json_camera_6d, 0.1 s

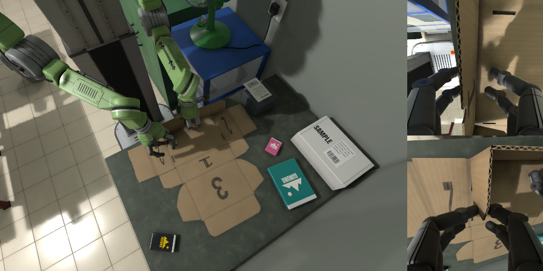R -149 47 799, 32 49 81, 85 -53 -2, 0, tips 18 0 134, 18 12 143, -18 25 147, -18 -25 147. L -62 -64 878, -3 42 91, 44 82 -37, 42, tips 18 31 146, 18 -28 147, -18 -27 146, -18 25 146. Base. Camera 799, 2 -42 -91
{"right": {"position": [-0.149, 0.047, 0.799], "rotation": [-0.419, -0.690, 0.590, 0.848, -0.529, -0.017], "gripper": 0.000, "thumb": [0.018, 0.000, 0.134], "index": [0.018, 0.012, 0.143], "middle": [-0.018, 0.025, 0.147], "ring": [-0.018, -0.025, 0.147]}, "left": {"position": [-0.062, -0.064, 0.878], "rotation": [0.897, -0.392, 0.206, 0.442, 0.819, -0.366], "gripper": 0.042, "thumb": [0.018, 0.031, 0.146], "index": [0.018, -0.028, 0.147], "middle": [-0.018, -0.027, 0.146], "ring": [-0.018, 0.025, 0.146]}, "base": [0.000, 0.000, 0.000]}

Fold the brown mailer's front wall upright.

{"right": {"position": [-0.151, 0.047, 0.803], "rotation": [-0.420, -0.690, 0.589, 0.850, -0.527, -0.012], "gripper": 0.000, "thumb": [0.018, 0.005, 0.132], "index": [0.018, -0.003, 0.136], "middle": [-0.018, 0.025, 0.147], "ring": [-0.018, -0.025, 0.147]}, "left": {"position": [-0.062, -0.064, 0.878], "rotation": [0.897, -0.392, 0.206, 0.442, 0.819, -0.366], "gripper": 0.034, "thumb": [0.018, 0.026, 0.146], "index": [0.018, -0.023, 0.147], "middle": [-0.018, -0.022, 0.146], "ring": [-0.018, 0.021, 0.146]}, "base": [0.000, 0.000, 0.000]}
